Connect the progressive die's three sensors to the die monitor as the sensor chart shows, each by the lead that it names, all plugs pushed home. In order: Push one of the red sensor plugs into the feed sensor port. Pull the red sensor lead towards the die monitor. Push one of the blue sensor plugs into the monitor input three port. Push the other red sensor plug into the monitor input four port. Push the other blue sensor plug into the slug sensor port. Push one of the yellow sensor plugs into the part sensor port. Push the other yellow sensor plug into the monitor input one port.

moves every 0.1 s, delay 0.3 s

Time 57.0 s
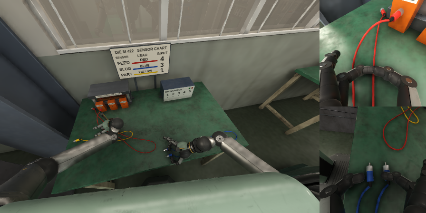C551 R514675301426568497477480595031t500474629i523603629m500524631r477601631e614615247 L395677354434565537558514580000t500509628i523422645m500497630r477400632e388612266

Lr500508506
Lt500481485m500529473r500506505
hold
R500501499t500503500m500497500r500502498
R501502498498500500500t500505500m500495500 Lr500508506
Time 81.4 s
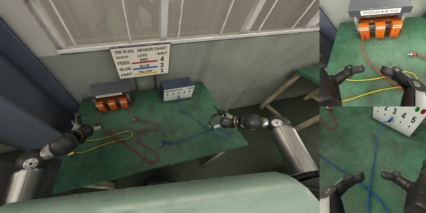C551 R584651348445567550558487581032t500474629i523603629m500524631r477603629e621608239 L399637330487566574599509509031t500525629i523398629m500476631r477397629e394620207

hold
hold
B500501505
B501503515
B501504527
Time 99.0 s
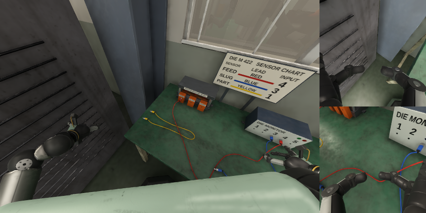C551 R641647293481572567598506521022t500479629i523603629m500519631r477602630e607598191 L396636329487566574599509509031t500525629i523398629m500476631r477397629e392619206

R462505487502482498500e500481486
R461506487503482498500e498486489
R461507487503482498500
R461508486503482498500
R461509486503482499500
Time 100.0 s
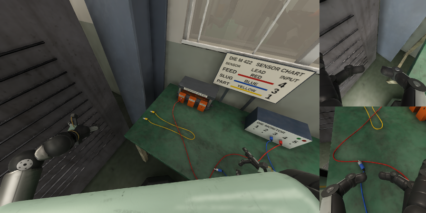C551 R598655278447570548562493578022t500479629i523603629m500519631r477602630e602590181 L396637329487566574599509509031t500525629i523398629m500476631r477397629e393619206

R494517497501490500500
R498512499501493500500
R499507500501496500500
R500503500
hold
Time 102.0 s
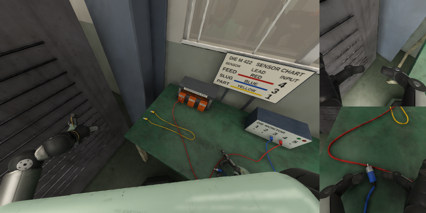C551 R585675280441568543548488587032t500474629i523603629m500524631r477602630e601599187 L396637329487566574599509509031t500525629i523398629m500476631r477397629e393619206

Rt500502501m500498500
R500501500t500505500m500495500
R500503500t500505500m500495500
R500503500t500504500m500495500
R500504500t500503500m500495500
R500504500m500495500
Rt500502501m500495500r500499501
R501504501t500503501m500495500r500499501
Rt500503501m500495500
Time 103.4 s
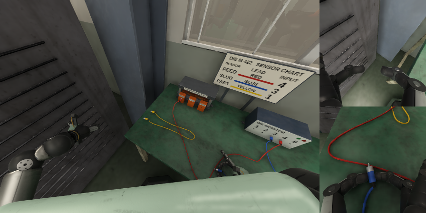C551 R585676280441569543548487587011t500482628i523603629m500511631r477604628e601600187 L396637329487566574599509509031t500525629i523398629m500476631r477397629e393619206

Rt500519488i500493506m500471477r500492507
Ri500494505
Rt500520487i500494505m500471476r500494505
Ri500493505m500470475r500493506
Rt500521486
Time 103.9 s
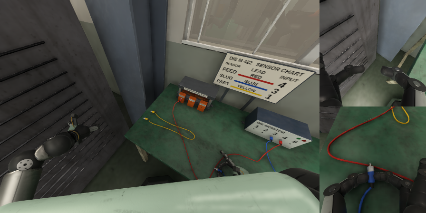C551 R585676280441569543548487587008t500483628i523599632m500509630r477603629e601600187 L396637329487566574599509509031t500525629i523398629m500476631r477397629e393619206

Ri500507494r500501499
Ri500511491
Ri500512490
hold
hold
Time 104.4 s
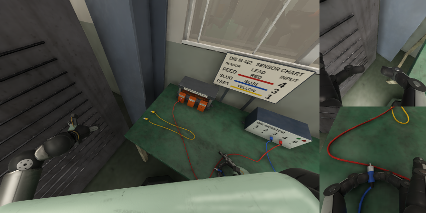C551 R585676280441569543548487587007t500483629i523591638m500509631r477603629e601600187 L396637329487566574599509509031t500525629i523398629m500476631r477397629e393619206

hold
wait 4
R500501500
R500497501
R500490502
R499483505500502500500
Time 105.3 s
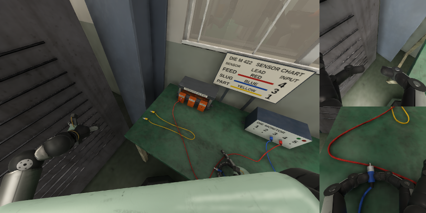C551 R585676280441568543548487587007t500484629i523603628m500509631r477604628e601600187 L396637329487566574599509509031t500525629i523398629m500476631r477397629e393619206

R496480511500506500500
R493480519500509500500
R490483528500513500500
R488486535500516500500
R486488538500517500500
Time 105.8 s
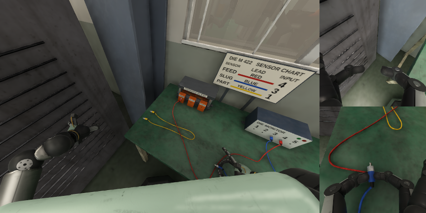C551 R583669284444569546553488584007t500484629i523603628m500509631r477604628e600599185 L396637329487566574599509509031t500525629i523398629m500476631r477397629e392619206

R486489539500518500500
R486490539500518499500
R486491539500518499500
R486492539500519500500
R486494539500518500500
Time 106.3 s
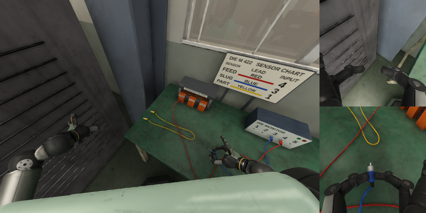C551 R577662304460569560576489564007t500484629i523603628m500509631r477604628e591608188 L396637329487566574599509509031t500525629i523398629m500476631r477397629e393619206

R485495539500518499500
R486495539500518499500
R486496539500518499500
R486497539500518500500
R487498532500515500500e438514524
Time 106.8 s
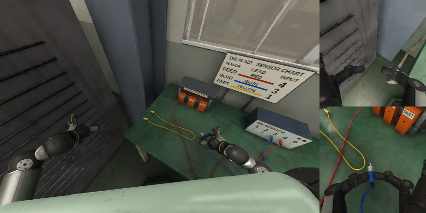C551 R571659324480569569592489537007t500484629i523603628m500509631r477604628e577622199 L396637329487566574599509509031t500525629i523398629m500476631r477397629e393619206

R490499525500512500500e453508519
R492500522500511499500e478505518
R493501522500511499500
R493503523500511499500
R493503524500511499500
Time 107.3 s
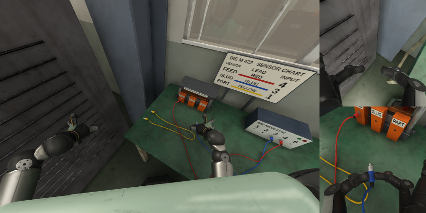C551 R564657344503570572599489507007t500484629i523603628m500509631r477604628e551632213 L396637329487566574599509509031t500525629i523398629m500476631r477397629e393619206

R492504528500513499500
R490505534499516499500
R488505538499518499500
R488506539499519499500e479494564
R490507536499518499500e491492561
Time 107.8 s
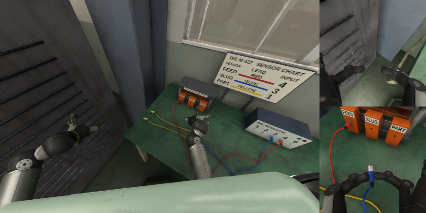C551 R559659359518570569598490484007t500484629i523603628m500509631r477604628e548636231 L396637329487566574599509509031t500525629i523398629m500476631r477397629e393619206

R496508533499516499500e496490553
R502510529500513500500e496488543
R505511524500510500500e498489533
R508511518500508500500e500491526
R510511515500507500500e500492520
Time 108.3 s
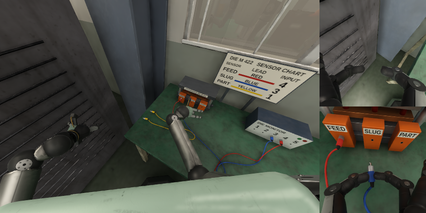C551 R554662377538571560589488456007t500484629i523603628m500509631r477604628e541633263 L396637329487566574599509509031t500525629i523398629m500476631r477397629e393619205

R508509511500505500500
R505505507500503500500
R503502504
hold
R502500499
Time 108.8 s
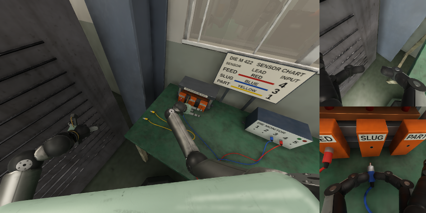C551 R558669387547571553581488443007t500484629i523603628m500509631r477604628e540628276 L396637329487566574599509509031t500525629i523398629m500476631r477397629e393619205

hold
hold
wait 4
R502497499499501501500
R503495500
R504492501498501502500
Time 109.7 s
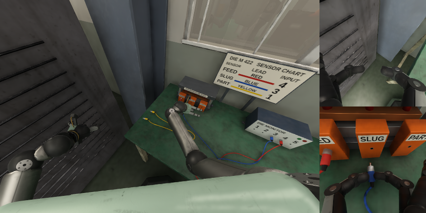C551 R558670388548570553581488443007t500484629i523603628m500509631r477604628e540628277 L396637329487566574599509509031t500525629i523398629m500476631r477397629e393619205

R505490501496502502500
R504490501497502502500
R503494500498501502500
R502496499
R502498499
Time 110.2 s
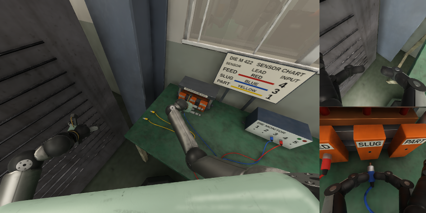C551 R560667389547573549580488441007t500484629i523603628m500509631r477604628e540626281 L396637329487566574599509509031t500525629i523398629m500476631r477397629e393619205

hold
hold
R502499501
R504499504
R505499506499500500500
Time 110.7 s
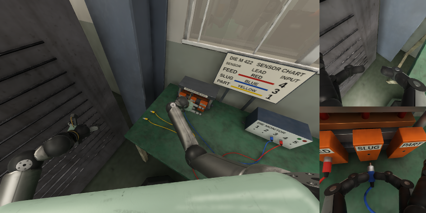C551 R560665389546575547580488441007t500484629i523603628m500509631r477604628e540625282 L396637329487566574599509509031t500525629i523398629m500476631r477397629e393619205

R505499507
R505499507
R505499506
R505499505
R505499505
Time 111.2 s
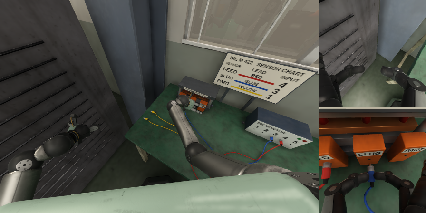C551 R562665392546576546580487441007t500484629i523603628m500509631r477604628e540624285 L396637329487566574599509509031t500525629i523398629m500476631r477397629e393619205

R505499505
R506499506
R507499507
R508499509
R509499509
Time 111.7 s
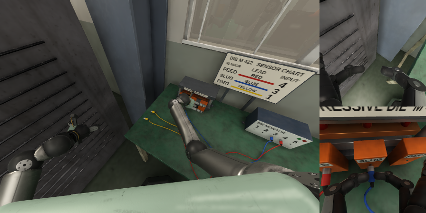C551 R564665395546576546580488441007t500484629i523603628m500509631r477604628e541623288 L396637329487566574599509509031t500525629i523398629m500476631r477397629e393619205

R507498507
R507498507
hold
hold
R506498504
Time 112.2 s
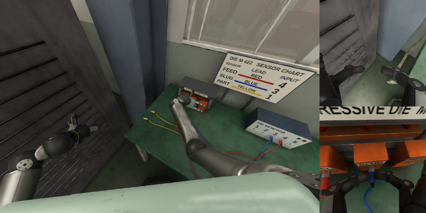C551 R565665396546576546580488441007t500484629i523603628m500510631r477604628e541622289 L396637329487566574599509509031t500525629i523398629m500476631r477397629e394619206

R504498501
R502498499
R501498497
R501498497
hold
hold
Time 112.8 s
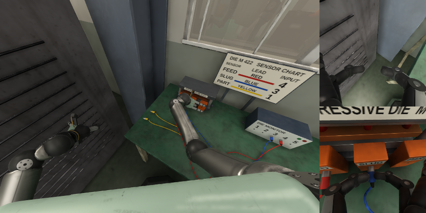C551 R564665395546576547580488441007t500484629i523603628m500509632r477604628e541623288 L396637329487566574599509509031t500525629i523398629m500476631r477397629e393619205

Rt500511493m500482488
Rt500500499m500499500
Rt500499500m500501500
R500499498
Rt500499500m500501500
Rm500501499
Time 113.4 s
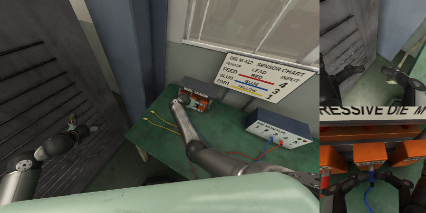C551 R564665395546576547580488441007t500484630i523603628m500509632r477604628e541623287 L396637328487566574599509509031t500525629i523398629m500476631r477397629e393619205

R501500499t500495499m500505499
Rt500493499m500511498
Rt500491500i500500501m500512499r500499501
Rt500493501m500510500
Rt500496500m500505500
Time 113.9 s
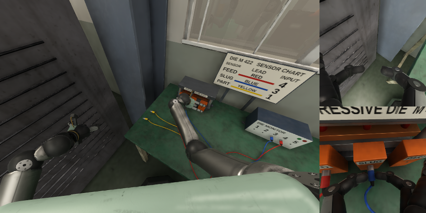C551 R564665395546576546580488441015t500480629i523603628m500513632r477604628e541623287 L396637329487566574599509509031t500525629i523398629m500476631r477397629e393619205

Rt500499500
Rt500501500
hold
Re510501502
Re522502504
Re529502505
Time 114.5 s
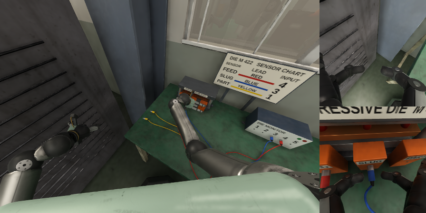C551 R564665395546576546580488441032t500474629i523602630m500524631r477603629e541623287 L396637329487566574599509509031t500525629i523398629m500476631r477397629e393619205

R502500499e531500505
Re530498505
R501500498e530497505
Re529497505
Re527496505
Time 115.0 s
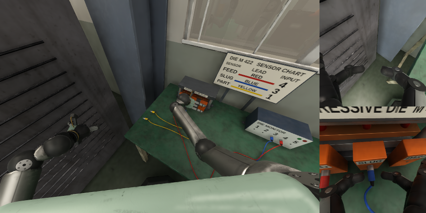C551 R564665395546575547580488441032t500474629i523602630m500524631r477603629e552623289 L396637329487566574599509509031t500525629i523398629m500476631r477397629e393619205

R501499499500500500500e525495504
Re531494504
R503500498e526494502
R502499499e520495500
Re517496500
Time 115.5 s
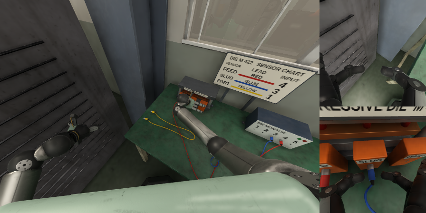C551 R564665395546575547580488441032t500474629i523602630m500524631r477603629e567622291 L396637329487566574599509509031t500525629i523398629m500476631r477397629e393619205

Re514496500
R500497499
R500494498
R498490497499500500500
R497484497
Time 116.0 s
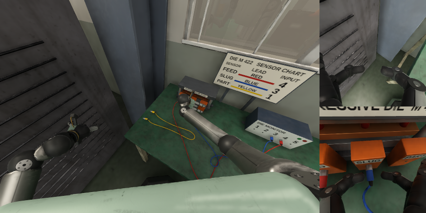C551 R564665395547575547580488441032t500474629i523602630m500524631r477603629e578619291 L396637329487566574599509509031t500525629i523398629m500476631r477397629e393619205

R495480495500499500500
R491477492500497500500
R486479490500493500500
R481483490501489500500
R478488492501486500500
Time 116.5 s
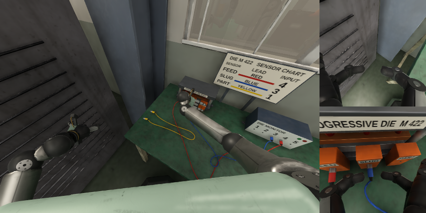C551 R562657393546575547580487442032t500474629i523602630m500524631r477603629e582616293 L396637329487566574599509509031t500525629i523398629m500476631r477397629e393619205

R477492494501484500500
R475495495502482500500
R475497495502481500500
R475497495502482500500
R476497495502482500500e491516478
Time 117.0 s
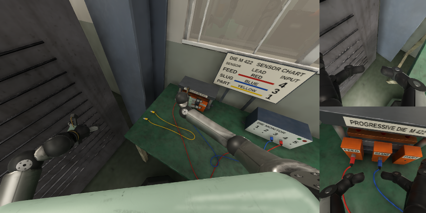C551 R551650390535574557591487460032t500474629i523602630m500524631r477603629e586617290 L396637329487566574599509509031t500525629i523398629m500476631r477397629e393619205

R476498495502482500500
R476498495502482501500
R476498495502481501500
R476500495502481501500
R475500496502482501500
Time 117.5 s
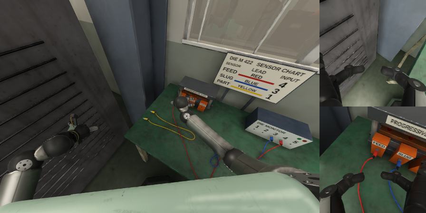C551 R536649388512572568599487496032t500474629i523602630m500524631r477603629e582625279 L396637329487566574599509509031t500525629i523398629m500476631r477397629e393619205

R476501496502482501500e473510483
R477501496502482501500e474508486
R477502496502482501500e470506489
R476503496502482501500e470503493
R476504496502482501500e472500498
